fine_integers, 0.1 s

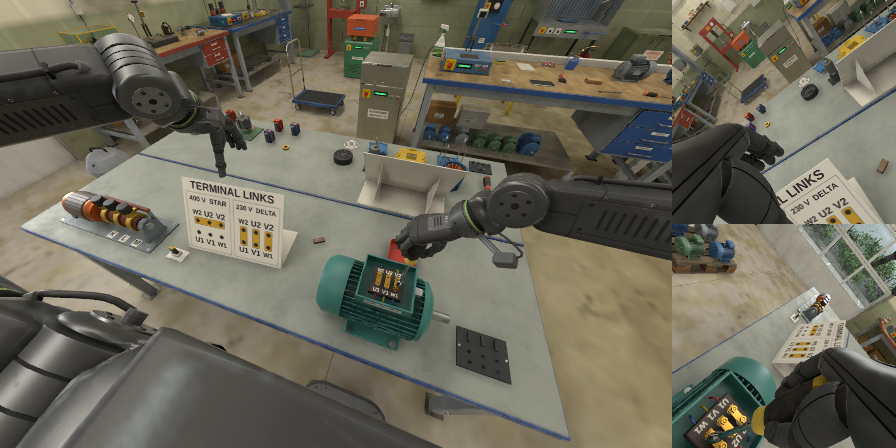R 424 -52 400, 8 -2 -100, -11 99 -3, 22, tips 12 28 104, 18 61 105, 3 65 104, -10 59 102, -23 60 92. L 443 370 527, 0 0 -100, -98 -21 0, 81, tips 13 10 103, 18 -89 104, 3 -90 105, -11 -90 102, -24 -88 86. Base. Camera 126 27 802, 61 21 -77, 33 -94 0
42353,-5163,39976,-1639,30561,-407,2226,1174,2817,10441,1768,6121,10478,313,6485,10426,-1050,5875,10244,-2313,6030,9154,44320,37031,52742,24409,-19748,3,8060,1261,1037,10329,1774,-8903,10426,337,-8953,10525,-1054,-9010,10210,-2366,-8787,8574,0,0,0

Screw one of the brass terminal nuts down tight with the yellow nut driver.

42812,-5387,39808,-9898,29070,167,707,1630,5436,9334,1699,4509,10053,363,5650,10221,-1049,5872,10246,-2312,6082,9154,44367,36903,52765,24416,-19750,-6,8060,1261,1037,10329,1775,-8903,10426,337,-8953,10525,-1056,-9010,10210,-2368,-8786,8575,-9,-10,-1
